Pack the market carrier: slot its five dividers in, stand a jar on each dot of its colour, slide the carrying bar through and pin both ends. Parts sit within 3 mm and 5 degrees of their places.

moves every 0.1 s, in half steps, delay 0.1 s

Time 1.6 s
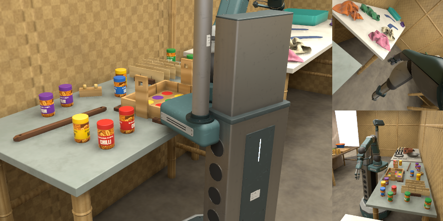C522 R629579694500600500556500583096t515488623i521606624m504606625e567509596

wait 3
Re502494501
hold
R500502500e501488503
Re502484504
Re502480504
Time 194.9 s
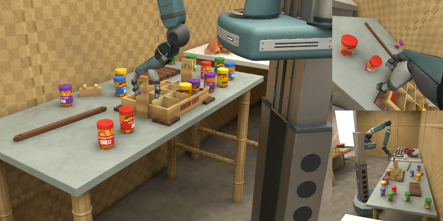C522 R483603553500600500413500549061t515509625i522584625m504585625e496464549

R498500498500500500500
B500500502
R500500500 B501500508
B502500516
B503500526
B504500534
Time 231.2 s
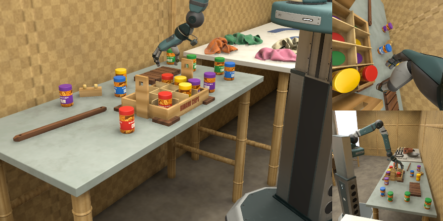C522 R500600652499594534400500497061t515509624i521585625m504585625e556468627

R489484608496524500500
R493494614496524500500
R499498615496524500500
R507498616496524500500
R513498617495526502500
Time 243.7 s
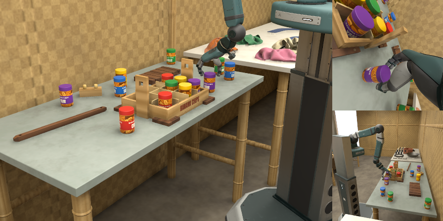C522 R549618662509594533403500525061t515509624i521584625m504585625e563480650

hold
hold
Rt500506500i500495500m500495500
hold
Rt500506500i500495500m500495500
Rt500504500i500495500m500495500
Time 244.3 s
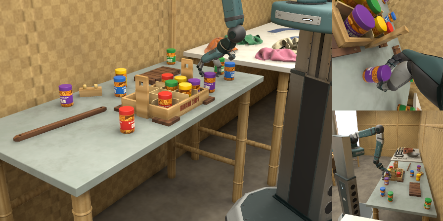C522 R549619662509594533403500525051t515514624i521580625m504580625e563480650

Ri500498500m500499500
Rt500509499i500495499m500498499
Rt501515498i499491499m500497499
Rt501515498
R498486499t501516498i500489499m500494499
R498462499i500488499
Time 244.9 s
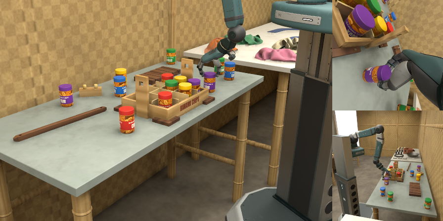C522 R549618662509594533403500525047t515516624i521579625m504578625e563479649

R490438502
R479422504500498500500
R459420509500494500500t501514498i499490499m500496500
R435430514500492500500t501513498i499491498
R417448517500490500500t501512498
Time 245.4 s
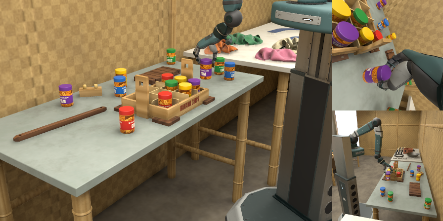C522 R541599664507594534402500521047t515516624i521578626m504578626e569460641

R402466517500490500500t500511499i500492499m500497499
R395476507500488500500t500510499
R392478493500486500500i500493499
R396478473500482500500t501512498
R405478453500480500500
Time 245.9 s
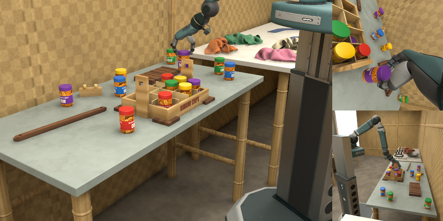C522 R514592664504594534400501509048t515515624i521578625m504577625e566458633

R418480432499480502500t501513498i500492499
R429480417499478502500i500491499m501496499
R442482408499478502500t501514498i500490499
R448488404499478502500
R458508415500480500500i499490499
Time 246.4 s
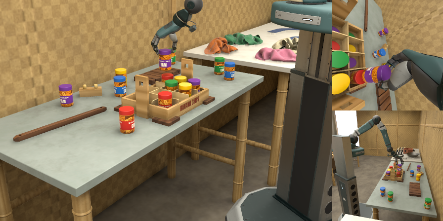C522 R495587644497594534401500490047t515516624i522578625m504578625e561457620

R469536435500486500500t501513498
R481552457499492502500
R492552479499496502500
R497536492
R499516497
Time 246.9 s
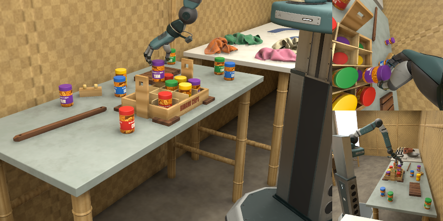C522 R490598634494594534402500482047t515516624i521578625m504578625e554466617

hold
hold
hold
hold
R500518500
R500538500498502499500
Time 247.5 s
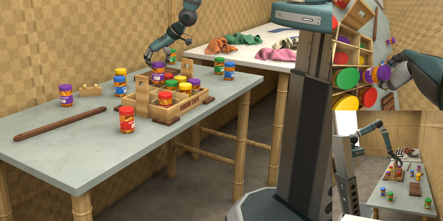C522 R490600634494594534402500482047t515516624i521578625m504578625e553467617

R500552500
R497552501
R500548500
R500540500
R500530500
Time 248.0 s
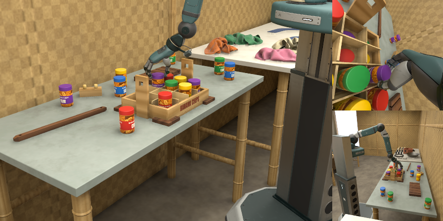C522 R490613634494594533401500483047t515516624i521578625m504578625e548478618

R501522498
R501512498
hold
R500500500
hold
Rt501510499i500493499m500497499
Rt500503500i500498500m500499500
Rt500499500i500501500m500501500
Rt500497500i500503500m500503500
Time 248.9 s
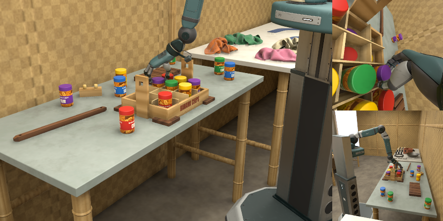C522 R490616634494594533401500483051t515514624i521580625m504579625e547481618

Rt500495500i500505500m500505500
Rt500494500i500506500m500506500
Rt500496500i500503500m500504500
hold
R500496500
R500476500
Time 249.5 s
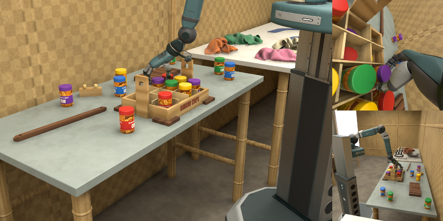C522 R490616634494594533401500483061t515509624i521585625m504584625e547481618

R501452503
R504430510498504499500
R508420523498508499500
R515436552496516500500
R524462582494524499500
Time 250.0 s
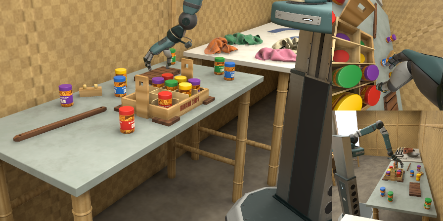C522 R492599639496595532401499489061t515509624i521585625m504585625e554467620

R531482600492530499500
R535494606492532499500
R539498608493532501500
R544500606493532501500
R549500604493532501500
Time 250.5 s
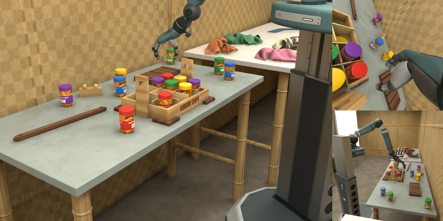C522 R502597666504597524402500518061t515509624i521585625m504585625e561465634

R552500603493532501500
R557498600493532501500
R562498598493532501500
R566498595494532504500
R570500591494534504500
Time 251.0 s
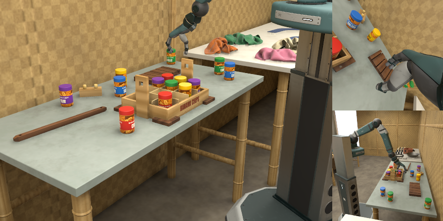C522 R517597691508598516411500546061t515509624i521585625m504585625e569466647

R573500588494534504500
R577500585494532504500
R580498582494532504500
R584498579495534507500
R587498576495534507500
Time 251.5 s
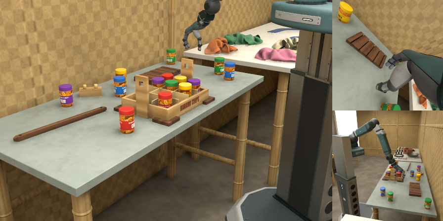C522 R536597712507600507430500571061t515509624i521585625m504585625e581466658

R590500573496532505500
R593500568496532505500
R594500564495532507500
R592506559497532507500
R586518552498528506500
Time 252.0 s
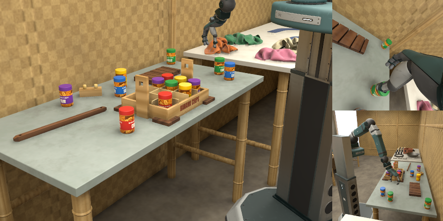C522 R560597729502600501454500589061t515509624i521585625m504585625e594468667

R566540539498520504500
R542558524499512502500
R521558511
R509546504
R504526500
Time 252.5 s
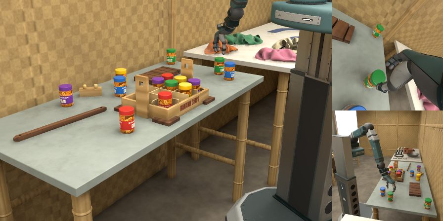C522 R569610735500600500464500593061t515509624i521585625m504585625e597478673

hold
R500500500
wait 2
R500514500
R500528500
R500534500
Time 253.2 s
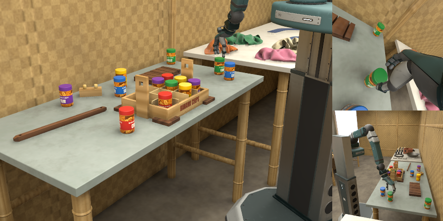C522 R570613735500600500464500593061t515509624i521585625m504585625e597482675

R500530500
R500520500
R500506500
hold
hold
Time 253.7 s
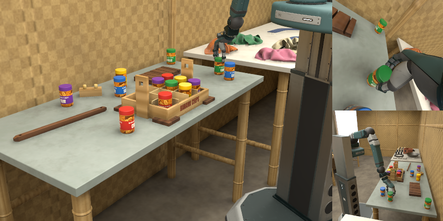C522 R570618735500600500464500593061t515509624i521585625m504585625e597485676

Rt500506500i500495500m500495500
hold
Ri500495500m500495500
Rt500504500i500495500m500495500
Rt500502500i500498500m500499500
Rt500508499i500495499m500499499
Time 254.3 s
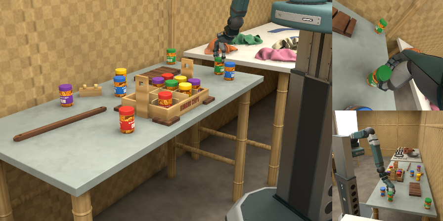C522 R570618735500600500464500593050t515514625i521579626m504578625e597485676

Rt501514498i499492499m500497499
Rt501515498i499491499m500496499
R500496500t501516498i499489499m500494500
R498474499m500494499
R498450495i500488498
R493428482500498500500t501515498i500489499
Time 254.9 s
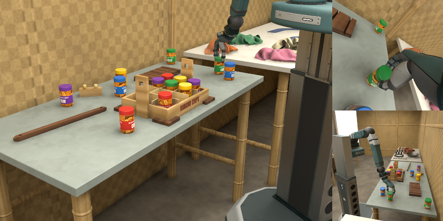C522 R569615735500600500464500593047t515516624i521578626m504578625e597481674

R483418462500494500500t501514498i500491499m500495499
R473424441500490500500t501513498m500496499
R463436423500488500500t501512499i500492499
R461442414498486499500t500511499m500497500
R458446410498484499500i500493499
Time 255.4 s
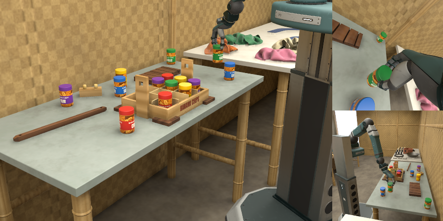C522 R563596721500600500457500590047t515515625i521578626m504577625e594461663

R457448408500482500500
R456452405500482500500t501510498i499493499
R454456404498480499500
R452458403498480499500t501510499i499494499
R453462402498478499500t501511499i500493499
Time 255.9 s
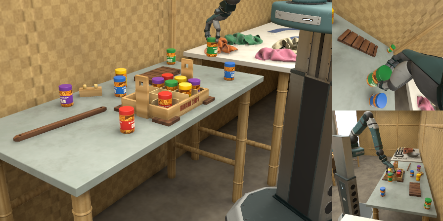C522 R553583697500600500442500581048t515515624i521578626m504578626e590447648

R453466402500478500500t501513499i500492499m500496499
R452470399500476500500
R450474398498474499500
R449478396498474499500t501512498
R449482396499472502500
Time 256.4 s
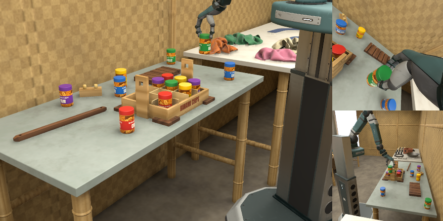C522 R541575671501600500425500567047t515516625i521578625m504577625e587439632

R450488394499472502500t501511498i500493499
R450492394498470499500t500510499
R448496393498470499500t500511499
R449498391499470502500
R449504391499470502500t501512498i499492499
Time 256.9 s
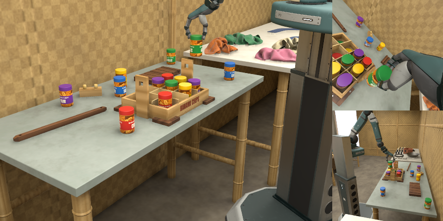C522 R529572644501600501411500545047t515515624i521578625m504577625e582437619

R449508391498470499500
R450512392498470499500
R450516392499472502500
R453524395499474502500
R455534402500476500500
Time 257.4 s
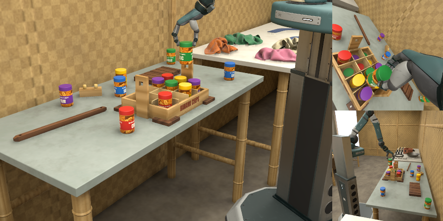C522 R517575617500600501402500520047t515515624i521578625m504577625e574440608

R462548416500480500500
R470560433499484502500
R480570455499490502500
R488570471500494500500
R496562485
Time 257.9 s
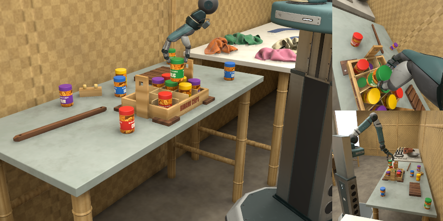C522 R509590601500600501400500505047t515515624i521578625m504577625e560454602

R499548493
R499526497
Rt500513499m501496499
R500500500500500500500
hold
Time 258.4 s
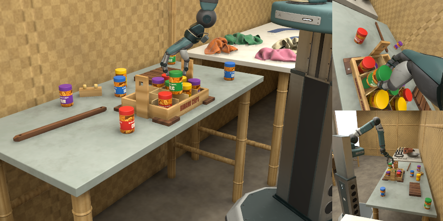C522 R509598600500600500400500504047t515515624i521578625m504577625e555459601

hold
R499518502502498501500t500512498
R499538502
R499550502t501511498i500493499
R500554500
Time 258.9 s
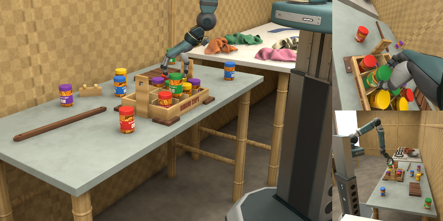C522 R508604600500600501400500503047t514515624i521578625m504577625e552465602

R500548500
R500540500t501513498i500492499
R500530500501500503500
R502522501t501514498
R500512500
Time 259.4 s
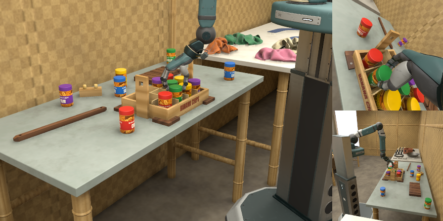C522 R509615600499600501400499503047t515515624i522578625m504577625e547475602

R500504500500500500500
hold
hold
Rt501510499i499494499m500497499
Rt500503500i500498500m500499500
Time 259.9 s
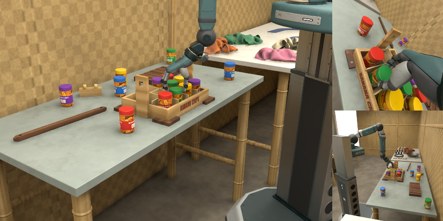C522 R509616600499600501400499503047t515515624i521578625m504577625e547476602

Rt500499500i500501500m500501500
Rt500497500i500503500m500503500
Rt500495500i500505500m500505500
Rt500494500i500506500m500506500
Rt500496500i500504500
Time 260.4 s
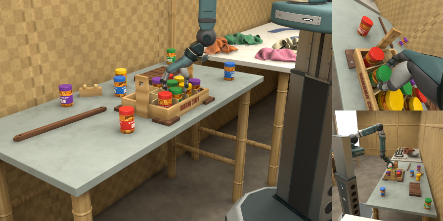C522 R509616600499600501400499503058t515510624i521583625m504583625e547476602

hold
R500496500
R500478500t501500500
R498454499
R493430495500498500500
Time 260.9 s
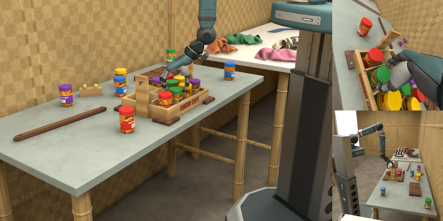C522 R508611600499600501400499503062t515508624i521585625m504585625e549471602

R487420486503494499500
R471424466503486499500
R455436448504482500500
R441450434506478501500
R434464424506474501500
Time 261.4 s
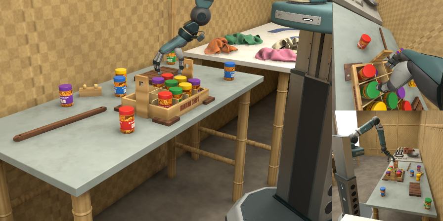C522 R499593590499600505401499490062t515508624i521585625m504585625e557457596

R430474420506474501500
R431486418506474501500
R431496418507476503500
R431504418507476503500
R432514419507478503500
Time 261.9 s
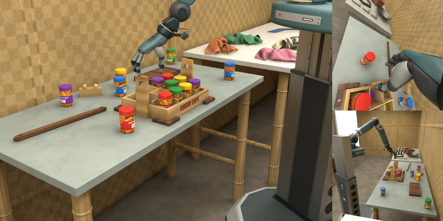C522 R480590569496599511406500467062t515508624i521585625m504585625e555462585

R435526422506480502500
R441540429505482504500
R452552440505486504500
R467562460503490503500
R482566477501494503500
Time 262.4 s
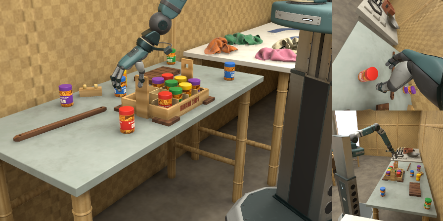C522 R466601553493599515412501453062t515508624i521585625m504585625e548480577

R493558491
R499544497
R501524498
hold
hold
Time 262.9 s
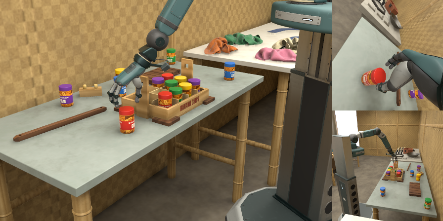C522 R465611552492598515412500452062t515508624i521585625m504585625e546489576

hold
R499500502
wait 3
R500516500
R500532500
R500538500
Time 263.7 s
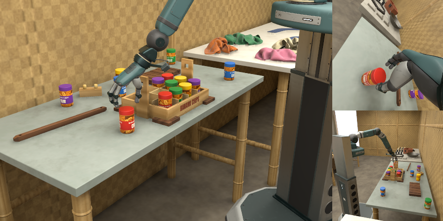C522 R465613552492598515412500452062t515508624i521585625m504585625e545492576

R500532500
R500520500
R500506500
hold
hold
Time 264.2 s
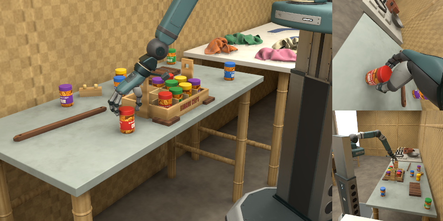C522 R465618552492598515412500452062t515508624i521585625m504585625e545496576

Rt500506500i500495500m500495500
hold
Ri500495500m500495500
Rt500504500i500495500m500495500
Rt499500500i500499500m500499500
Rt500506500i500496500m500499500
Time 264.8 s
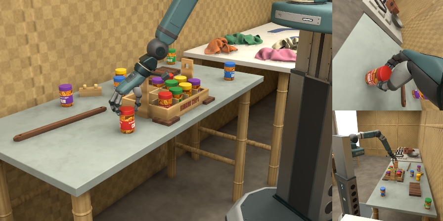C522 R465618552492598515412500452050t515514624i521579626m504579625e545496576

Rt501513499i499493499m500497499
Rt501516498i499491499m500495499
R500488500
R500466500t501516497i500489498m500493498
R502440501t501515498m500493499
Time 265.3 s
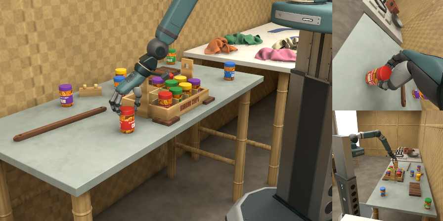C522 R465617552492598515412500452047t515517624i521578625m504579625e545493576

R505420504t501514498
R516414509i500491499m500494499
R530416515t500513498m500495499
R549426523501502498500t500512498i499493499
R566442533t500511498m500496499
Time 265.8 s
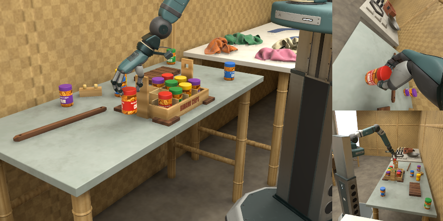C522 R470596554491598515412500452047t515516625i522577625m504578625e551472578

R580462541500504500500i500494499
R589480547500504500500t500510498
R587490557501508498500t500511498i500493499
R577492570501510498500t501513498
R560492584501514498500t501514498i499492499m500495499
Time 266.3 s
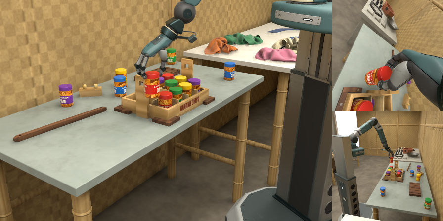C522 R491588566492598515410499457047t515516624i521577625m504578625e559456584

R539492597501520498500t501515498i499491499
R516492605501522498500
R498492608501522498500t501514498i500491499
R485496607500524500500
R481502605500522500500
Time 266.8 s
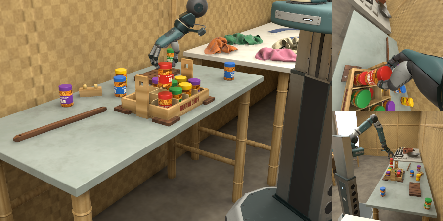C522 R498586592495599517404500474047t515516624i521577625m504578625e560453597

R483520591501518498500
R487542566500512500500t500513499i500492499
R494554539502508501500
R498550519
R499534506t501512498i499493499
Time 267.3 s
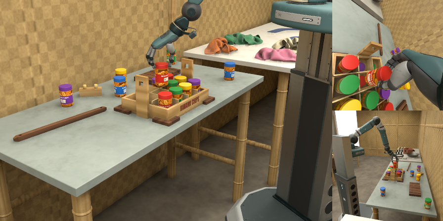C522 R495595609498599517401500486047t515516625i521577625m504578625e554461605

R499514502t501511498m500496499
Ri500494499
hold
Rt501512498i500493499
Rt501513498i499492499m500495499
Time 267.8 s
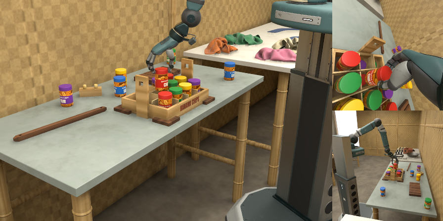C522 R494598609498598517401500486047t515516624i521577625m504578625e553463605

hold
hold
R501518498
R501538498
R498552499500498500500
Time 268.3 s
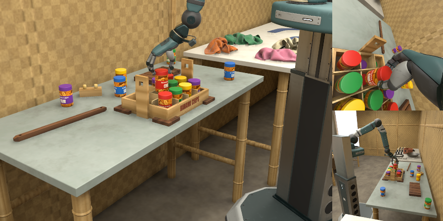C522 R495602609498598517401500486047t515516624i521577625m504578625e551466605

R498554499
R500548500
R502540501
R500532500
R500524500
